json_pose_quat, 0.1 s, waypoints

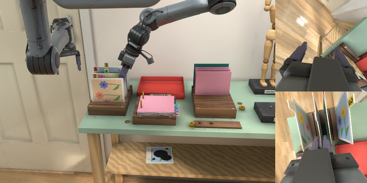R 337 61 138, 0 42 -91, 100 1 0, 16. L 410 333 147, 0 0 -100, 50 -87 0, 94. Base. Camera -773 -166 599, 90 13 -43, 12 -99 -4
{"right": {"position": [0.337, 0.061, 0.138], "rotation": [0.151, -0.688, -0.694, -0.152], "gripper": 0.016}, "left": {"position": [0.410, 0.333, 0.147], "rotation": [0.000, 0.966, 0.259, 0.000], "gripper": 0.094}, "base": [0.000, 0.000, 0.000]}

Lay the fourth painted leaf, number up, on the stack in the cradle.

{"right": {"position": [0.337, 0.061, 0.134], "rotation": [0.156, -0.689, -0.691, -0.153]}, "left": {"rotation": [0.000, 0.966, 0.257, 0.001]}}
